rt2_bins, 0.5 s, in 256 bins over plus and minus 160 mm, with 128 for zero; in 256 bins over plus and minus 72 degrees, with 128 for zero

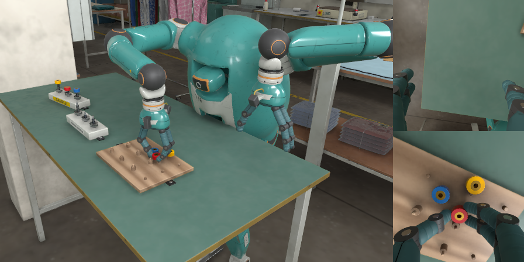R 488 90 33, -1 1 -100, -32 95 1, 17, tips 0 -18 145, 12 16 146, -12 16 147. L 352 361 139, 0 0 -100, 0 -100 0, 126, tips 0 75 145, 12 -74 147, -12 -74 147. Camera 1068 763 531, -67 -60 -43, -67 74 2

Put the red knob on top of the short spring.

0 129 77 152 128 128 160 250 128 128 128 128 128 128 128 128 128 128 128 128 128 128 128 0 128 128 128 128 128 128 128 128 128
